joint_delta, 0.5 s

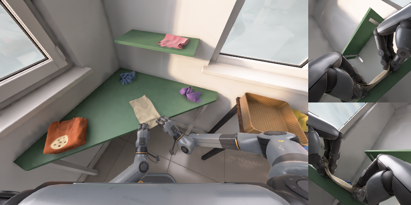R joints 36 52 -93 89 -105 -59 164, 458 -28 796, 65 60 -47, 36 31 88, 0, tips 16 37 124, 24 50 125, 6 50 126, -13 48 121. L joints -17 25 -54 113 75 54 -80, 426 52 797, 88 4 -47, -47 6 -88, 0, tips 16 -37 125, 24 -51 125, 6 -49 126, -13 -48 121. Torso joints 647. Base. Head 0 50. Camera 126 0 1397, 64 0 -77, 0 -100 0

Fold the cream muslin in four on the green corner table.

R500506500508502503497500t504530486i499482492m500490494r500501500 L497500498503498501498500t503475492i499511496m500506496r499500500 B500500500
